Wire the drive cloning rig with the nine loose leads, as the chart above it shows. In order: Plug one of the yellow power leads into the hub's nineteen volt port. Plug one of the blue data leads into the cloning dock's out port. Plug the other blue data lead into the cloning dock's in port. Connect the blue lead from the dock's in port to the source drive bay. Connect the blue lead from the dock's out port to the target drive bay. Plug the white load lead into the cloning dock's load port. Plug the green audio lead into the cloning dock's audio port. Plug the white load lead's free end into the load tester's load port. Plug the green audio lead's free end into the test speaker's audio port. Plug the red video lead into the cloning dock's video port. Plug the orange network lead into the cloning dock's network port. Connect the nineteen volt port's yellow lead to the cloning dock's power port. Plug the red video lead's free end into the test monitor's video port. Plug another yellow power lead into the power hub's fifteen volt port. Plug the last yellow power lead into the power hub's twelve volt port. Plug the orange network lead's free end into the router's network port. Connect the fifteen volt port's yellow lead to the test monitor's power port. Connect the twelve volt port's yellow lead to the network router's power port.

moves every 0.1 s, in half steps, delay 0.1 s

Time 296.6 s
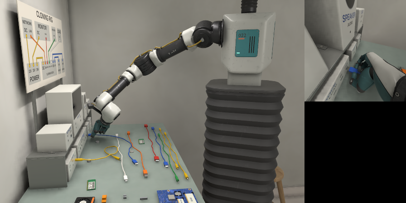C512 R422611554448586496488498599005t519533606i519559608m507546562r490544555l478542550e494517567

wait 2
R501494498502500501500
R500492496501500503500
R500492496
R500494496
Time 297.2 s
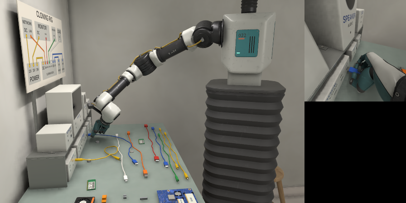C512 R422611553448585496488497599005t519533606i519559608m507546562r490544555l478542550e494517567

R498498499
R500500500
R500502500
R500502500
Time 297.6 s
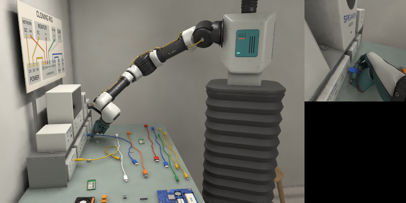C512 R421611553448585496488497599005t519533606i519559608m507546562r490544555l478542550e494517566

hold
hold
R501494498
R499492497
